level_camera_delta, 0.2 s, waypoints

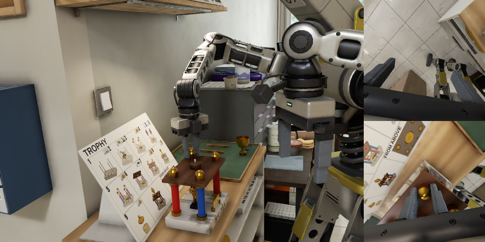R 8 367 993, 0 100 0, 86 0 50, 24. L 196 229 542, 0 100 0, -18 0 98, 110. Base. Camera 535, -2 25 97, 100 6 0

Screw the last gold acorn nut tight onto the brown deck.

R500500500500552500495 L500500500 B500500500
